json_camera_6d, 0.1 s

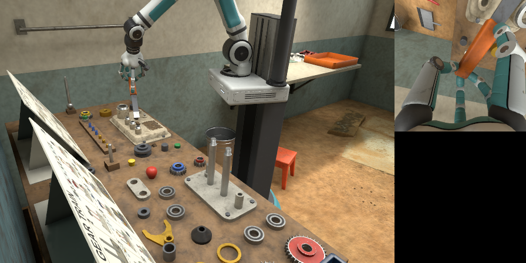R -314 -258 1367, -19 67 72, -97 -23 -5, 21, tips 0 -17 144, 90 -29 144, 13 20 145, -9 12 144, -89 -29 145. Base. Camera 572, 4 -89 -45
{"arm": {"position": [-0.314, -0.258, 1.367], "rotation": [-0.133, 0.705, -0.697, -0.972, -0.230, -0.047], "gripper": 0.021, "thumb": [0.000, -0.017, 0.144], "index": [0.090, -0.029, 0.144], "middle": [0.013, 0.020, 0.145], "ring": [-0.009, 0.012, 0.144], "little": [-0.089, -0.029, 0.145]}, "base": [0.000, 0.000, 0.000]}

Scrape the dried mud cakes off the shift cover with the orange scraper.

{"arm": {"position": [-0.313, -0.242, 1.374], "rotation": [-0.122, 0.705, -0.698, -0.975, -0.218, -0.050], "gripper": 0.006, "thumb": [0.001, 0.008, 0.126], "index": [0.089, -0.029, 0.145], "middle": [-0.014, -0.015, 0.105], "ring": [0.010, 0.007, 0.134], "little": [-0.089, -0.029, 0.145]}, "base": [0.000, 0.000, 0.000]}
